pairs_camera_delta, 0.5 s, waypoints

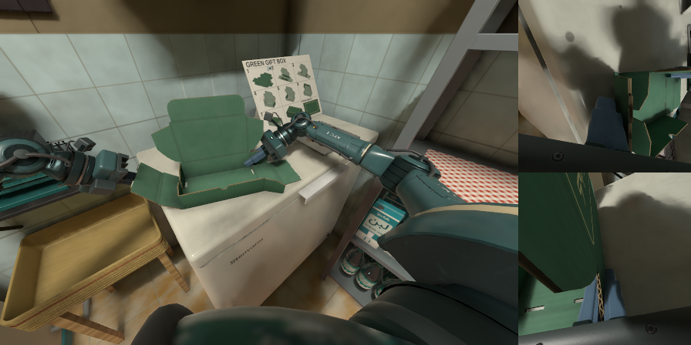R -37 -35 566, -82 56 10, -31 -59 74, 3. L -286 26 456, 55 24 80, 78 -49 -40, 0. Base. Camera 350, 0 -78 -63

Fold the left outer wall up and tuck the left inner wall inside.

R: position x=+0 y=+1 z=+1 rotation rx=+0.2 ry=+0.0 rz=-0.1 grip=-3 | L: position x=+48 y=-33 z=-5 rotation rx=+0.1 ry=-0.1 rz=+0.2 grip=+41 | base forward=+0 left=+0 turn_left=+0.0
